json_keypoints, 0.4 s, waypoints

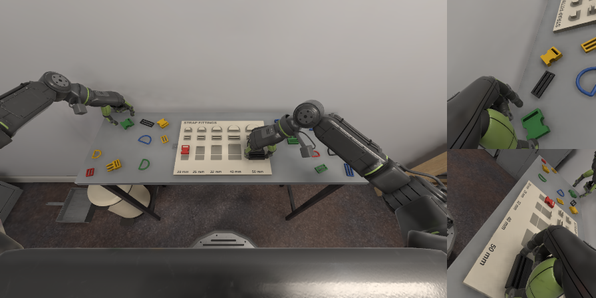R 409 -118 27, 0 0 -100, 0 100 0, 34, tips 14 13 124, 15 80 126, 6 44 66, -9 40 59, -21 40 53. L 576 394 38, 0 -1 -100, -67 74 -1, 35, tips 15 -12 124, 15 -81 125, 6 -44 74, -10 -40 66, -21 -39 59. Base. Head 0 57. Camera 93 1 569, 54 0 -84, 0 -100 0
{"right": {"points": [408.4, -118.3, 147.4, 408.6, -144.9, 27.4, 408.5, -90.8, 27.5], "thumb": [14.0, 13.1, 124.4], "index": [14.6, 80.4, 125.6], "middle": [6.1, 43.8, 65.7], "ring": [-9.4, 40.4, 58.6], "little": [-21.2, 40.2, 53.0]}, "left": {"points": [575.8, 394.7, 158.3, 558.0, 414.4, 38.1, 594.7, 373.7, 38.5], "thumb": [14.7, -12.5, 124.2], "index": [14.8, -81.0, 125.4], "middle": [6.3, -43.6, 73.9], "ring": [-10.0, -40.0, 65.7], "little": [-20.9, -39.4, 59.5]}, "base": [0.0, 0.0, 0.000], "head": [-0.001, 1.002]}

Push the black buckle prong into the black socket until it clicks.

{"right": {"points": [406.5, -117.9, 147.1, 406.4, -145.1, 27.0, 406.2, -90.0, 27.2], "thumb": [14.0, 10.8, 124.3], "index": [14.6, 82.6, 125.6], "middle": [6.1, 43.8, 66.2], "ring": [-9.4, 40.4, 59.2], "little": [-21.0, 40.5, 52.6]}, "left": {"points": [573.8, 394.7, 150.3, 555.7, 414.7, 30.1, 592.9, 373.4, 30.5], "thumb": [14.5, -12.2, 124.1], "index": [14.8, -81.2, 125.4], "middle": [6.3, -43.7, 73.5], "ring": [-10.0, -40.9, 65.3], "little": [-20.6, -39.5, 59.6]}, "base": [0.4, 0.5, 0.000]}
